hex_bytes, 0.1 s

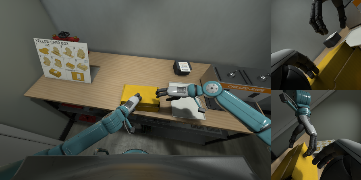R 157 490 297, -38 90 22, -90 -41 12, 51, tips 15 14 125, 21 79 125, 4 81 125. L 9 545 284, 23 89 39, -45 45 -77, 52, tips 14 -14 124, 21 -82 125, 4 -81 125. Base. Head 0 54. Camera 1408, 0 81 58, 100 0 0

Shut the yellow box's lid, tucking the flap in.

8038017FA80080080076A80080080080080C80080080080080983484980080080076D800800800800800800800800800800800800800800
